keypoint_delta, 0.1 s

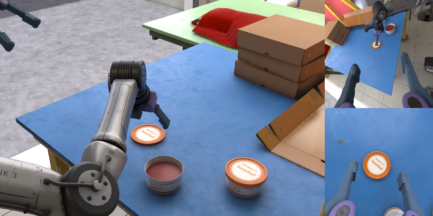R -41 547 849, 15 86 48, 96 0 -29, 100. L -338 314 872, 74 66 -11, -29 17 -94, 100. Camera 619, 0 52 86, 100 -1 0

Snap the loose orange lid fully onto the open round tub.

R502513512499499500499499501 L500500500500500500500500500
